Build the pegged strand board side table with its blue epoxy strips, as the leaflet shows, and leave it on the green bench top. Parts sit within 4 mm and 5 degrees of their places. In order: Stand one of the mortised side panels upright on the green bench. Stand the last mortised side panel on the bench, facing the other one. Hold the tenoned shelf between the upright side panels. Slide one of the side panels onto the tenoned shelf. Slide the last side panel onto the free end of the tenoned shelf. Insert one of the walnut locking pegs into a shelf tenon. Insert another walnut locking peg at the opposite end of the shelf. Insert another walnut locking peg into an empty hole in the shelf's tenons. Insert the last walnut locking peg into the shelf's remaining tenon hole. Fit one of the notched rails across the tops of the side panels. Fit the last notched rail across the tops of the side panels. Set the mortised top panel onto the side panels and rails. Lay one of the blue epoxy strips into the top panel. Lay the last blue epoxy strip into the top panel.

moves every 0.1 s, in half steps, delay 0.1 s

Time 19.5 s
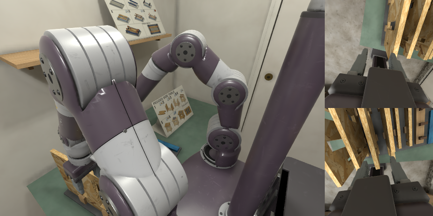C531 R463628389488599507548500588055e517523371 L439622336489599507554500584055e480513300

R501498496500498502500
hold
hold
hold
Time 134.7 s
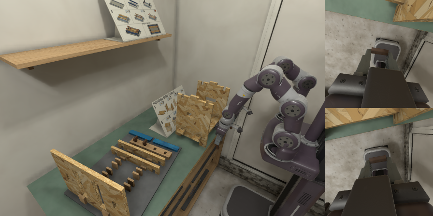C531 R630682505491599506560500580039e674569490 L589682452492599506560500580039e621563428

hold
hold
hold
hold
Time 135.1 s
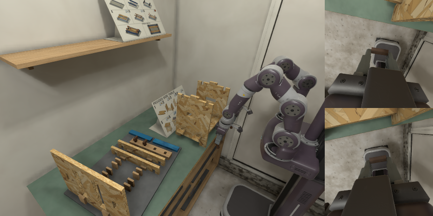C531 R629682505492599507560500580039e673569490 L589682451492599507560500580039e620563428

R522496530501480504500 L497494495505520503500
R540492557502462511500 L486492488509538504500
R548490567501454513500 L483490486511546505500
R547490569504452511500 L483490486511548507500
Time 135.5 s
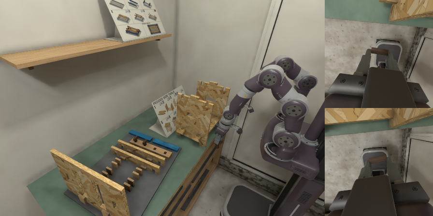C531 R635681513485599505545502589039e680567495 L587681450492599512573498568039e620563424

R547492569504454511500e536496531 L481490485511548507500
R547492569504454511500 L483492484511546507500
R549494569504452511500e531504532 L483490484511546507500e502508482
R550492567504452511500 L483488484511548507500
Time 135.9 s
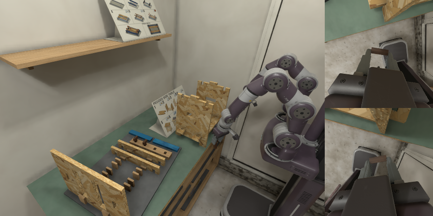C531 R644679528476597500511503599039e688567501 L583679446493597522592498539039e621565418

R548492567504454511500e522502544 L483492484511548507500
R545492562504458509500e519506542 L485492486511544507500e493506488
R530496540503472505500 L492494492505528503500
hold
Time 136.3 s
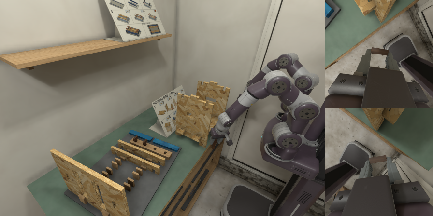C531 R654678541470595493479501598039e692569509 L579678443498595531600500508039e619566414

R502498500502498500500
hold
hold
B501500500
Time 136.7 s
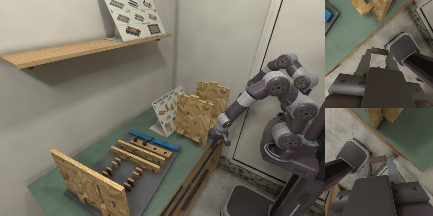C531 R654678542470595493477500597039e692569509 L579678443498595531600500506039e619566414

L500498498 B508500500
B521500500
B535499500
B547499500
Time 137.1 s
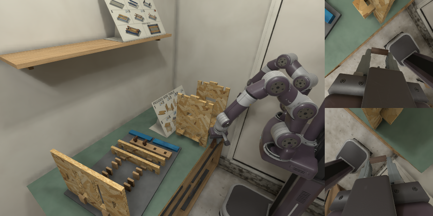C531 R651677544469595493477499597039e685569514 L576677446498595531600501506039e613566419

B555499500
B559499500
B558498500
L505498497502500500500 B554498500
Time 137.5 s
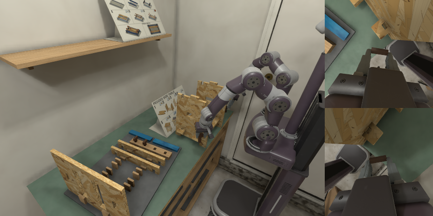C531 R631678560470595493477500597039e667569529 L556678461498595531600500506039e594566435

R504498499 B544499500
B533500500
B518500500
hold
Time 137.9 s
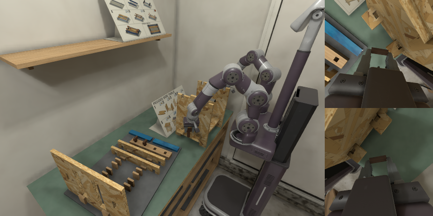C531 R617678571470595493477500597039e655569538 L542678473499595531600500506039e583566443

hold
hold
hold
hold
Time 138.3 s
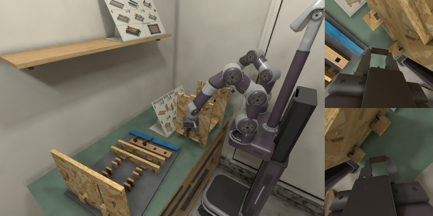C531 R618678570470595493477500597039e655569538 L543677472498595531600500506039e583566443

hold
hold
hold
R500498498500524498500 L500498498498476500500
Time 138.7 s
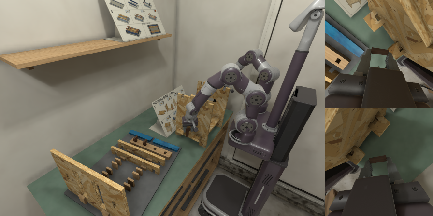C531 R617678571470595493477500597039e655569538 L542678472498595531600500506039e583566443

R499502498499546496500 L499502498497454497500
R499502498499554496500 L497502497495444497500
R499500498499556496500 L497500495495444497500
R499500498499556496500 L497500495495444497500
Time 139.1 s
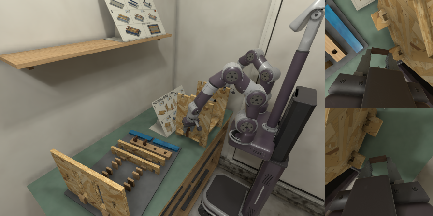C531 R617678571471596502509501600039e654567535 L542678472490596527593499537039e584565445

R500500498499554496500 L499502496497446497500
R500500498499554496500 L499502496496446499500
R501502496499556496500 L499502496494446499500
R501502496499550496500 L499502496495450497500
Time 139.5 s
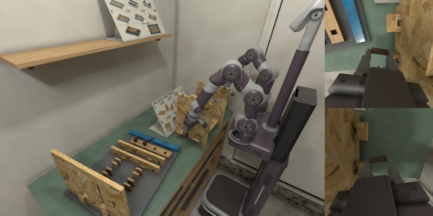C531 R617679570478597512548501588039e651564535 L541679471482597518570499571039e583562448

R500500498499544496500 L498502493497456497500
R498498501502536500500 L495500497500464502500
R490496508508522508500 L487494503505478512500e507500504
R487492513515512514500 L482490508509490521500
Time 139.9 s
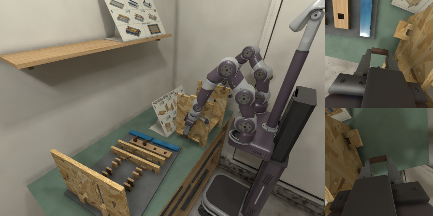C531 R616679571483597518571500570039e647562536 L540679471478597512547500588039e581560451

R488490516517506516500 L480490507511496523500
R482488522522504520500 L472490512514498528500
R475488529528502527500 L465490518518500535500
R472488530530494528500 L464486520520508536500
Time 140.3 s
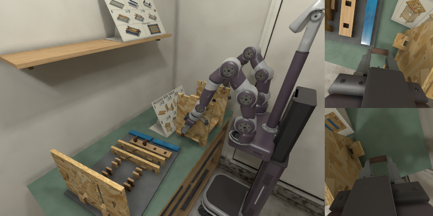C531 R612677575471590533575500567039e648563535 L534677474460589520545501589039e582562450

R476488521524480522500 L476488515512524526500
R484492506516464512500 L491494512505538514500
R489496495508454502500 L500498508499548506500
R493498488501448496500 L506498508494552501500
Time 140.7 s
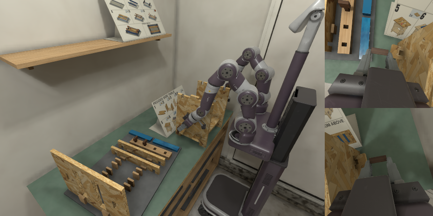C531 R608675579455580540564499576039e649565537 L530675477451580534558502581039e580563449

R495498486499444494500 L509500506492554498500
R497500487499442494500 L508500508492556498500
R497500487499442494500 L511500507494558499500
R499502485501444494500 L511500507494556501500
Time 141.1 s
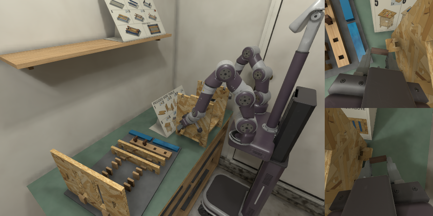C531 R606675576446582517524496597039e651564545 L532675480470583548588504548039e574563445

R499500485501444494500e503506521 L511500505492556500500
R499500485501444494500e500510518 L511500505492558498500
R501500486499444494500 L511500505494556499500
R501500486499444494500 L511502505494554499500
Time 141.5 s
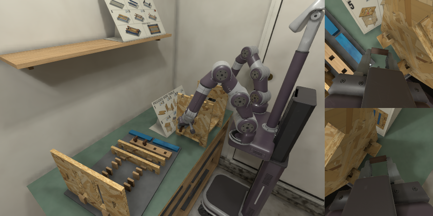C531 R605676573447585495484495599039e650566549 L534676481492585551600504508039e569565445

R503500486499444494500 L511500505492556498500
R503500486501444494500 L512500503492556498500
R505500487502442492500 L512500501492556498500
R501500488500446492500 L511500505494554499500
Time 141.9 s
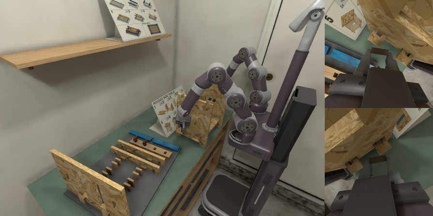C531 R606676571457587475445497583039e647568553 L537676482514588545594502467039e565568447

R486500490499454494500 L504500517494546499500
R465500494501464496500 L495500538496536499500
R433500498500480500500 L484498568498520500500
R419498501500494502500 L479498579500508500500
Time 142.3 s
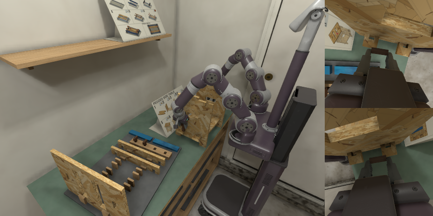C531 R600676569471589464422500562039e639572555 L536677487528589535580499440039e562572454

R447498500 L487498553
hold
hold
L503496497
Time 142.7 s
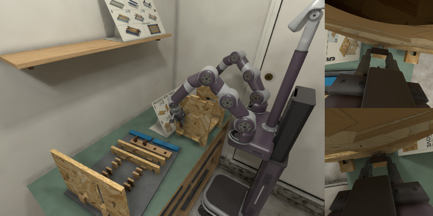C531 R591676570471589464421499561039e636574554 L534677496529589534578499438039e561574458

hold
hold
R500500502 L498500500
L498500500
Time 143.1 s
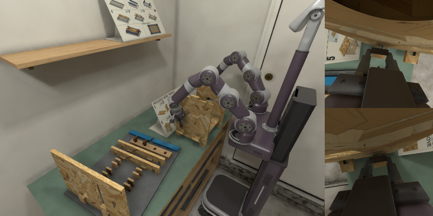C531 R591676570471588464421499562039e636574555 L534677496528589535579499438039e561574458

hold
hold
R499502494 L506502499502500500500
R496508491498500500500 L511506498
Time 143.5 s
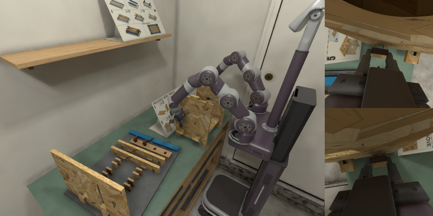C531 R591676570471588464421499562039e636574555 L533677496528589535579499438039e561574458

R496510489498500501500 L515508497502500499500
R496510489498500501500 L515508497
R498508491 L513508499502500499500
R499508496 L510508500
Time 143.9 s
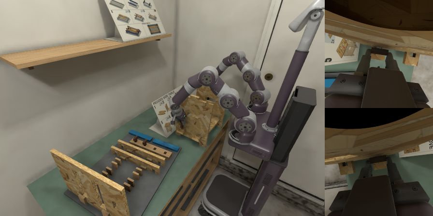C531 R590679568470588462421500562039e634576555 L536679496529589536579499438039e560575458

R500508498 L506508501
R500510498 L504508501
R500512498 L504508501
R500510498 L504510499
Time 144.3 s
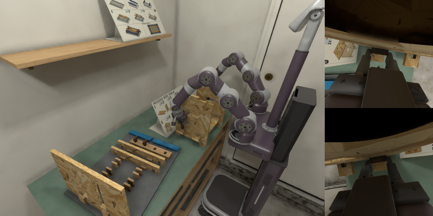C531 R589681568470588462421500562039e633577556 L537681497529588537579499438039e560576458

R502504499 L502510499
L502510500
hold
hold
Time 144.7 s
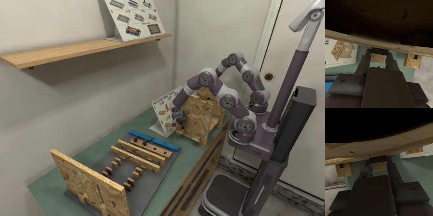C531 R589682568470588462421500562039e633578556 L537683497529588536579499438039e559577459

hold
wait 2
R503498497
hold
hold
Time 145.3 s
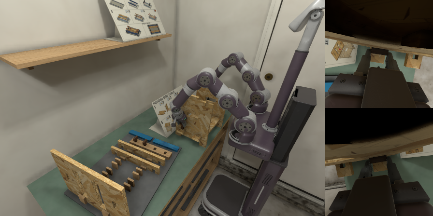C531 R590682567470588463421500562039e633577556 L537683497529588536579499438039e559577459

hold
R503508497500498498500 L502508499500500502500
R503516497502498499500 L502516499497500503500
R503522497 L502522500
R502522499500500498500 L502522500
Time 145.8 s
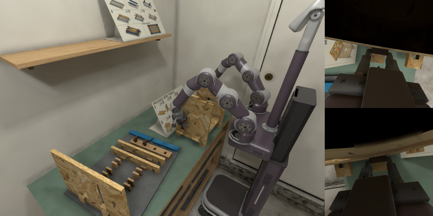C531 R590685567471588464421499561039e632579557 L537686497528589535578500438039e558578460

R502522499 L502520499
R502520499500500498500 L500520498
R502518499 L500520498
R502518499 L502518499
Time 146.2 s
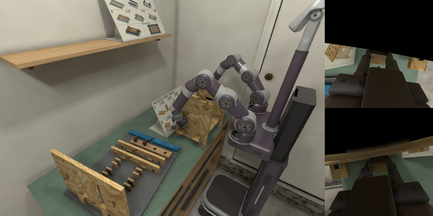C531 R590689567471589464421500562039e631582558 L537691497528589535579500438039e556581461

R502512499 L502510499
hold
hold
hold
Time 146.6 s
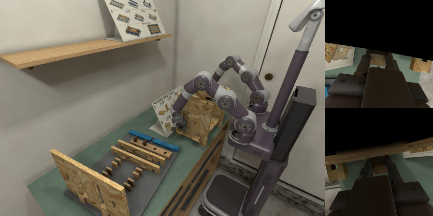C531 R590692567472589464421500562039e630583559 L537693497528589535579500438039e555582461

hold
L502498499
hold
L505496497
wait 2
L502498499498500500500
R502498499500500500517 L502498499498500500517
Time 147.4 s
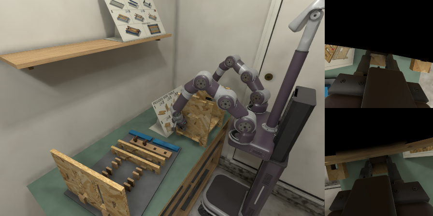C531 R590692567472589464421500561039e630583559 L537692497528589535579500438039e555582461

hold
hold
hold
R500500498
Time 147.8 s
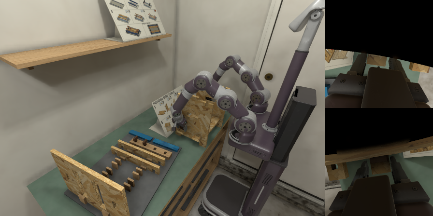C531 R590692567472589464421500561056e630583559 L537692497528590535579499438056e555582461

hold
L502498499
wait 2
R512476511 L491478487
R521458524 L481456475
